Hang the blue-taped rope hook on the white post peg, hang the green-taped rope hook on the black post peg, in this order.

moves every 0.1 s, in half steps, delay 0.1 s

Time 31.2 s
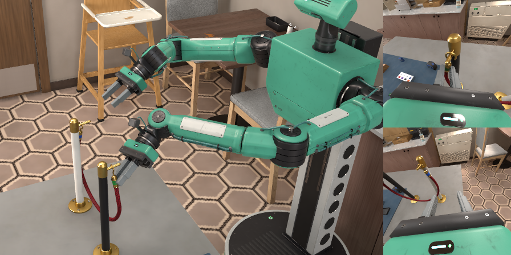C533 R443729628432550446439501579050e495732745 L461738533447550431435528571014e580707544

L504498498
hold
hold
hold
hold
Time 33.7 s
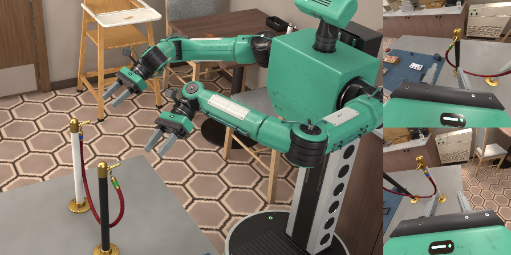C533 R443729628432550446439501579050e495732745 L486725553447550431435529571051e590699535

hold
hold
hold
hold
hold
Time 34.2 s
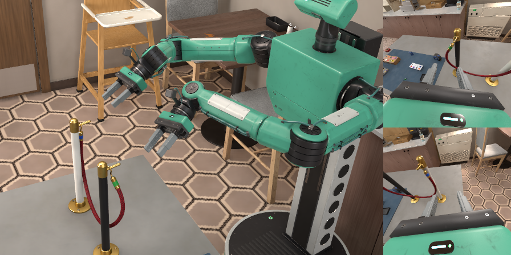C533 R443729628432550446439501579050e495732745 L486725553447550431435529571051e589699535

hold
hold
hold
hold
hold
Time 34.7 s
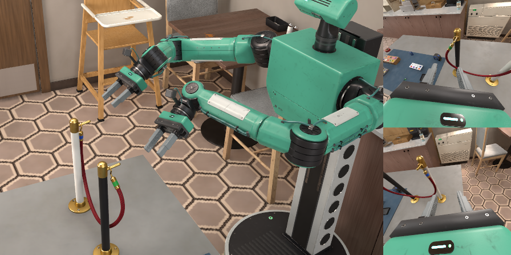C533 R443729628432550446439501579050e495732745 L486725553447550431435529571051e589699535

hold
hold
hold
hold
hold
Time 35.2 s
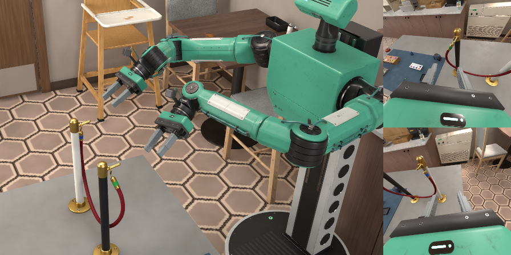C533 R443729628432550446439501579050e495732745 L486725553447550431435529571051e589699535

done
